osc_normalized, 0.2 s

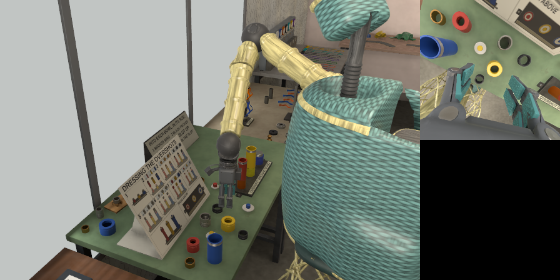R 426 13 164, 1 -1 -100, 44 -90 1, 72. Base. Camera -237 1031 1064, 52 -71 -47, -81 -59 0

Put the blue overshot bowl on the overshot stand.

[-0.088, 0.272, -0.048, -0.015, 0.001, 0.336, -0.29, 0.000, 0.000, 0.000]
